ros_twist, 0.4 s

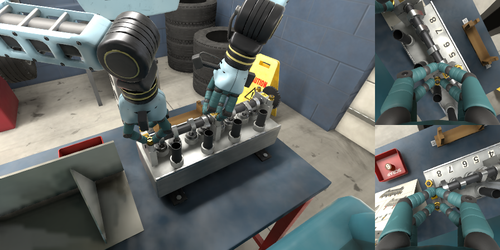R 460 -117 193, -28 10 -96, 34 94 0, 0, tips 19 -9 128, 19 4 127, -19 12 131, -19 -12 131. L 468 46 193, -15 -25 -96, -86 51 0, 0, tips 19 7 128, 19 -6 127, -19 -12 130, -19 12 130. Base. Camera 796 -202 509, -66 36 -66, 48 88 0

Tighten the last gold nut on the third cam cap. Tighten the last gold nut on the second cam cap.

right_twist: {linear: {x: 0.000, y: 0.000, z: 0.000}, angular: {x: 0.00, y: 0.00, z: 0.00}}
right_gripper: {position: 0.003}
right_thumb: {thumb_x: 0.000, thumb_y: -0.026, thumb_z: 0.011}
right_index: {index_x: 0.000, index_y: 0.038, index_z: 0.018}
right_middle: {middle_x: 0.000, middle_y: 0.036, middle_z: 0.020}
right_ring: {ring_x: 0.000, ring_y: -0.037, ring_z: 0.021}
left_twist: {linear: {x: 0.000, y: 0.000, z: 0.000}, angular: {x: 0.00, y: 0.00, z: 0.00}}
left_gripper: {position: 0.003}
left_thumb: {thumb_x: 0.000, thumb_y: 0.026, thumb_z: 0.012}
left_index: {index_x: 0.000, index_y: -0.038, index_z: 0.018}
left_middle: {middle_x: 0.000, middle_y: -0.035, middle_z: 0.019}
left_ring: {ring_x: 0.000, ring_y: 0.036, ring_z: 0.019}
cmd_vel: {linear: {x: 0.000, y: 0.000}, angular: {z: 0.000}}
